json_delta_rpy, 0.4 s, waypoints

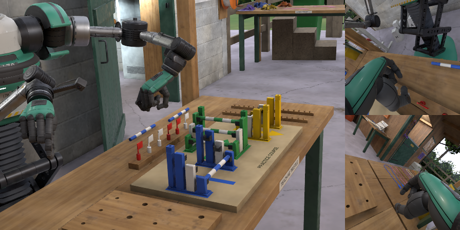R 571 -157 972, 35 -24 -91, 74 -52 42, 12, tips 15 28 124, 15 66 125, 6 43 74, -10 40 66, -21 39 60. L 425 313 920, -2 1 -100, 47 88 0, 11, tips 18 -28 106, 17 -65 108, 7 -43 74, -10 -40 66, -21 -39 60. Base. Camera 1454 -657 1345, -67 68 -30, 73 68 -6

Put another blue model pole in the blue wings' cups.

{"right": {"position": {"x": -0.5, "y": -0.6, "z": 0.2}, "grip": 0.12, "thumb": {"thumb_x": 0.1, "thumb_y": 0.1, "thumb_z": 0.0}, "index": {"index_x": -0.1, "index_y": -0.3, "index_z": -0.1}, "middle": {"middle_x": -0.1, "middle_y": 0.1, "middle_z": 0.2}, "ring": {"ring_x": 0.0, "ring_y": 0.1, "ring_z": -0.5}, "little": {"little_x": 0.2, "little_y": 0.0, "little_z": 0.0}}, "left": {"position": {"x": -82.8, "y": 36.9, "z": -13.2}, "rotation": {"roll": 0.1, "pitch": -0.2, "yaw": -26.9}, "grip": 0.12, "thumb": {"thumb_x": 0.0, "thumb_y": 0.5, "thumb_z": 0.0}, "index": {"index_x": -0.2, "index_y": 0.1, "index_z": 0.0}, "middle": {"middle_x": 0.0, "middle_y": 0.0, "middle_z": -0.6}, "ring": {"ring_x": 0.0, "ring_y": 0.0, "ring_z": 0.2}, "little": {"little_x": 0.2, "little_y": 0.0, "little_z": 0.0}}, "base": {"forward": -0.2, "left": -0.2, "turn_left": 0.0}}
